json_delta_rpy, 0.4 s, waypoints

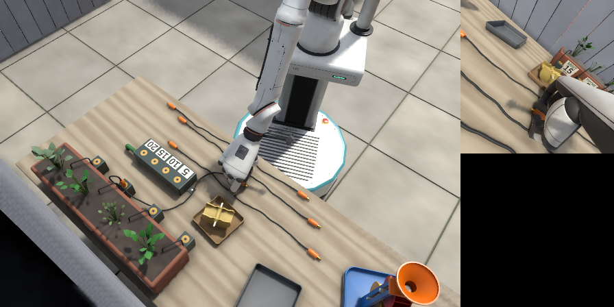R 615 -143 0, 0 0 -100, 94 -34 0, 2, tips 24 52 154, 25 87 156, 9 63 90, -14 60 80, -31 59 73. Base. Camera 1199 -40 1086, -53 -13 -83, -26 96 1

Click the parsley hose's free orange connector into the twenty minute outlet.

{"arm": {"position": {"x": -0.1, "y": 0.0, "z": 8.7}, "rotation": {"roll": 0.1, "pitch": 0.0, "yaw": 0.1}, "grip": 0.12, "thumb": {"thumb_x": 1.0, "thumb_y": -11.3, "thumb_z": 0.0}, "index": {"index_x": -1.0, "index_y": 6.8, "index_z": 0.0}, "middle": {"middle_x": 0.0, "middle_y": -0.7, "middle_z": 11.2}, "ring": {"ring_x": 0.1, "ring_y": -3.6, "ring_z": 9.3}, "little": {"little_x": 0.9, "little_y": -2.8, "little_z": 6.6}}, "base": {"forward": 0.1, "left": 0.1, "turn_left": 0.0}}
